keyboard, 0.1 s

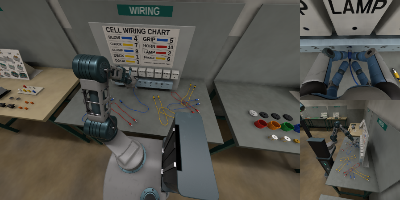R -152 627 682, 9 78 62, 62 44 -65, 22, tips 0 -21 157, 18 0 155, 0 20 156, -19 0 156. Base. Head -83 52. Camera 736, 0 78 62, 100 0 0

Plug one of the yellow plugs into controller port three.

> d11 r11 s17 k1 q1 z5 thumb 0 3 0 index -3 0 0 middle 0 -2 0 ring 2 0 0
